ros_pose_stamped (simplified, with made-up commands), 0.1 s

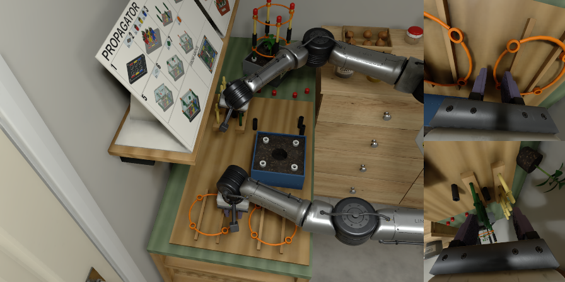R 658 -358 181, 9 -56 -82, 96 -18 23, 66. L 687 -1 62, -1 0 -100, 96 -27 -1, 30. Base. Camera 726 545 1093, 1 -63 -77, -100 7 -7
right_pose: {position: {x: 0.6577, y: -0.3580, z: 0.1812}, orientation: {x: 0.756, y: 0.582, z: -0.144, w: 0.263}}
right_gripper: {position: 0.0660}
left_pose: {position: {x: 0.6866, y: -0.0010, z: 0.0621}, orientation: {x: -0.796, y: -0.606, z: 0.003, w: 0.002}}
left_gripper: {position: 0.0297}
base: {forward: 0.0000, left: 0.0000, turn_left: 0.000}

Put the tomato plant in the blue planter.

right_pose: {position: {x: 0.6790, y: -0.3516, z: 0.1768}, orientation: {x: 0.703, y: 0.632, z: -0.155, w: 0.289}}
left_pose: {position: {x: 0.6889, y: -0.0009, z: 0.0612}, orientation: {x: -0.793, y: -0.609, z: 0.000, w: 0.001}}
base: {forward: 0.0001, left: 0.0002, turn_left: 0.000}
